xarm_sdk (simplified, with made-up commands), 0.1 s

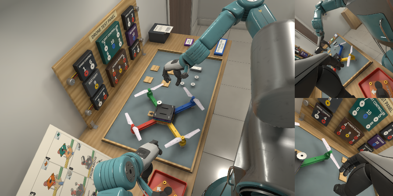R 508 -227 123, 0 0 -100, 98 -21 0, 33, tips 15 23 124, 24 70 126, 7 70 126. L 395 194 182, 0 0 -100, -8 100 0, 96, tips 15 12 123, 21 -104 125, 4 -106 125. Base. Camera 234 378 778, 38 -54 -75, -88 -47 -11
right.set_servo_cartesian([508.0, -226.5, 123.4, -180.0, 0.2, 77.8])
right.set_gripper_position(288)
right.move_thumb(14.8, 22.9, 124.4)
right.move_index(24.1, 70.5, 125.6)
right.move_middle(6.7, 70.3, 125.6)
left.set_servo_cartesian([395.0, 194.3, 182.3, -180.0, 0.1, -175.4])
left.set_gripper_position(850)
left.move_thumb(15.0, 11.9, 123.1)
left.move_index(21.3, -104.3, 124.7)
left.move_middle(3.7, -105.9, 125.4)
base.move(0.0, 0.0, 0.0)

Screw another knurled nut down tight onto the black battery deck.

right.set_servo_cartesian([504.9, -259.0, 123.8, -180.0, 0.1, 98.7])
right.set_gripper_position(290)
right.move_thumb(15.0, 22.8, 124.4)
right.move_index(24.0, 70.6, 125.9)
right.move_middle(6.7, 70.5, 125.7)
left.set_servo_cartesian([395.2, 194.3, 182.1, -180.1, 0.1, -175.4])
left.move_thumb(15.2, 11.6, 123.2)
left.move_index(21.3, -105.5, 124.4)
left.move_middle(3.8, -105.4, 125.4)
